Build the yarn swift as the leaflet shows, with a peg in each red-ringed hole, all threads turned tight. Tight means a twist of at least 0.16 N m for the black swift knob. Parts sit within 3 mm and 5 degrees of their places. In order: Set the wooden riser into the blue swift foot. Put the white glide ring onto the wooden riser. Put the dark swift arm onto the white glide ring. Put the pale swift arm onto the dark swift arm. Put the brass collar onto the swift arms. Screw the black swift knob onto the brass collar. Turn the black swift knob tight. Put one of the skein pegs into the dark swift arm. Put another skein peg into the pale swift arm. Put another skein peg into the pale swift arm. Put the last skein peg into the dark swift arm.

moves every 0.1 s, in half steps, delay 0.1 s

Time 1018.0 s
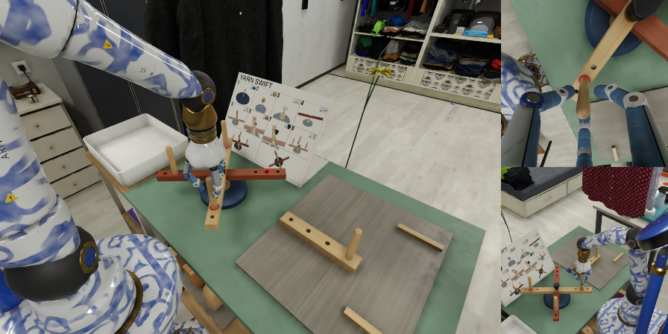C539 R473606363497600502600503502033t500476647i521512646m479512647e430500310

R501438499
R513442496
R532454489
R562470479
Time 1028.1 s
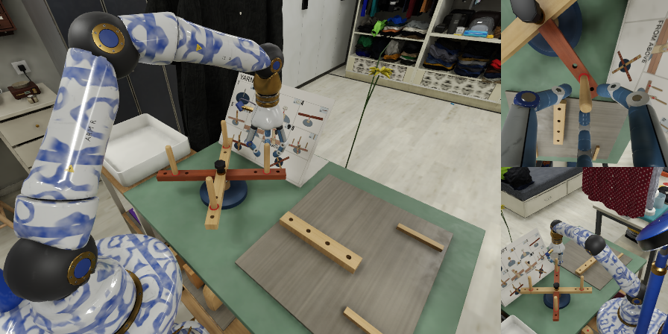C539 R510603398500600504590499543046t500468646i527515646m473516647e445521351

R493454490
R480452475
R464448457
R457446447
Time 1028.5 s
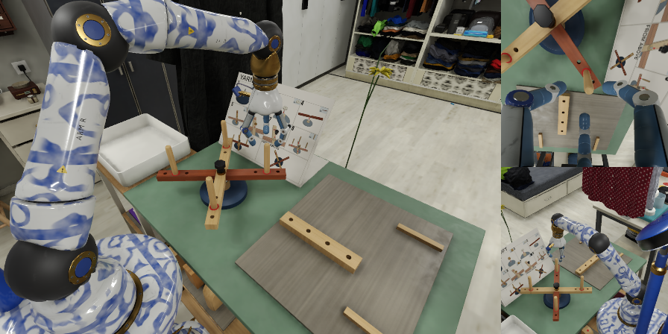C539 R507590395500600504590498543060t500462646i532519646m467519647e441514343

R455448446
R459458453
R468468461
R480482475
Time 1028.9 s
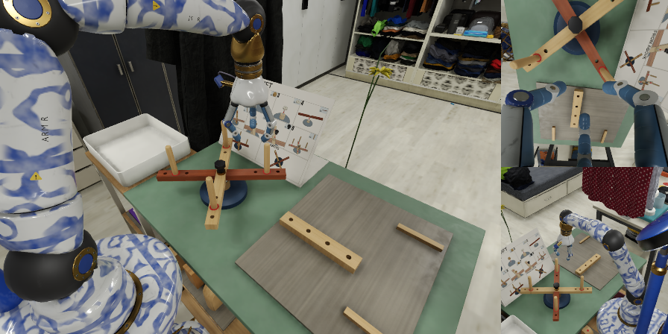C539 R498580384500600505590498543060t500462646i533519646m467519647e434506329

R490492487
R496498496
hold
hold
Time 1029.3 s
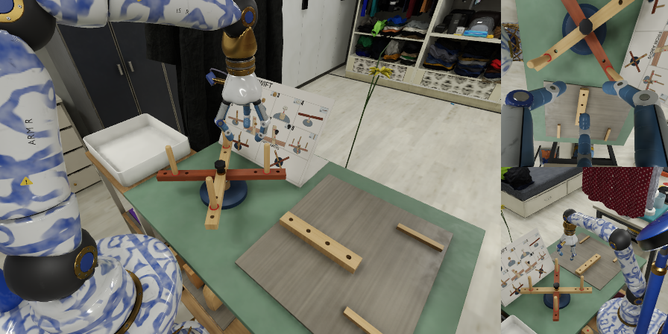C539 R496579381500600504590498543060t500462646i533519646m467519647e434505327

hold
hold
hold
hold
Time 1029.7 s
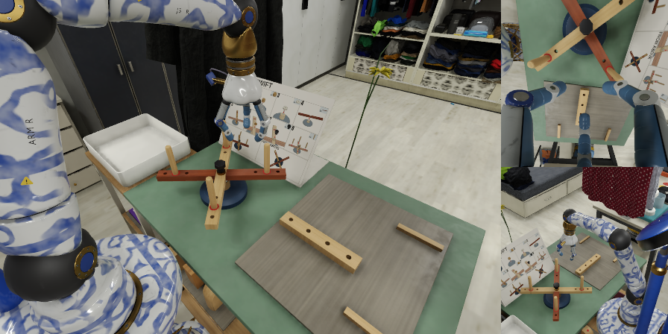C539 R495579381500600504590499543060t500462646i533519646m467519647e434505327

hold
hold
hold
hold
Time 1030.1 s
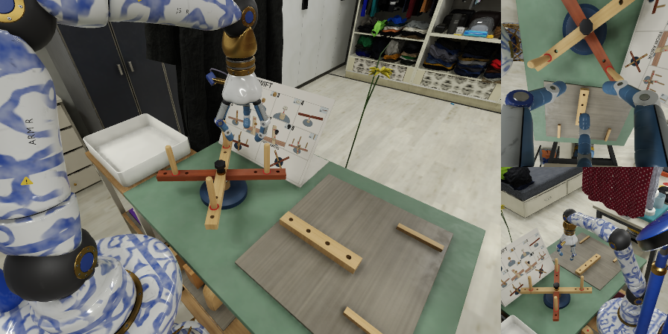C539 R495579381500600504590499543060t500462646i533519646m467519647e434505327

done
